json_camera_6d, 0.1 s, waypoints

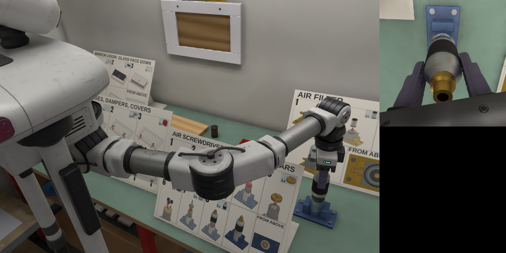R 382 150 930, 9 83 55, 30 -54 78, 44. Base. Camera 1638, -9 -83 -55
{"arm": {"position": [0.382, 0.150, 0.930], "rotation": [-0.949, -0.094, 0.300, 0.301, -0.545, 0.783], "gripper": 0.044}, "base": [0.000, 0.000, 0.000]}

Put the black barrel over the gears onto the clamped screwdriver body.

{"arm": {"position": [0.382, 0.157, 0.935], "rotation": [-0.949, -0.094, 0.300, 0.301, -0.545, 0.782], "gripper": 0.034}, "base": [0.000, 0.000, 0.000]}
